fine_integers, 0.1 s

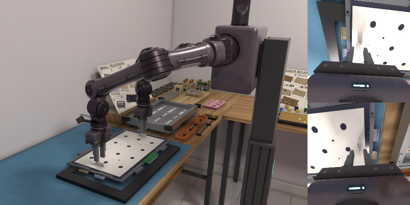R 451 120 41, 0 0 -100, 0 -100 0, 29. L 451 467 43, 0 -1 -100, 0 -100 1, 29. Base. Camera -223 1308 604, 44 -85 -29, -88 -47 3
45091,11954,4137,31387,36,18,2852,45082,46725,4288,31345,44,8,2898,0,0,0

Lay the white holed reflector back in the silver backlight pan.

45154,11950,3253,31380,41,18,2052,45096,46778,3374,31416,43,-56,1998,11,-8,-3
